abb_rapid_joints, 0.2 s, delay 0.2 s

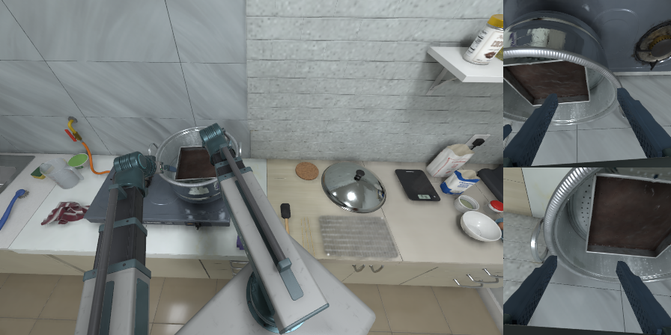R joints 19 29 29 -13 -56 23, 595 -408 371, 47 -36 -81, 62 78 0, 80. L joints -27 74 76 8 -55 -14, 649 -170 370, 45 -37 -81, 62 78 0, 80. Torso joints 875. Camera 18 -54 1022, 47 -44 -76, -69 -73 0
T_ROB_R: MoveAbsJ [19.2,29.0,29.0,-13.3,-55.9,23.2], vmax, fine, tool0;
T_ROB_R: g_MoveTo 80.0;
T_ROB_L: MoveAbsJ [-27.2,74.4,75.7,8.4,-55.0,-14.0], vmax, fine, tool0;
T_ROB_L: g_MoveTo 80.0;
Set_torso [874.7];

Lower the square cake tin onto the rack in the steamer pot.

T_ROB_R: MoveAbsJ [19.1,28.2,28.2,-13.4,-55.8,23.4], vmax, fine, tool0;
T_ROB_L: MoveAbsJ [-27.2,73.4,74.7,8.4,-55.0,-14.0], vmax, fine, tool0;
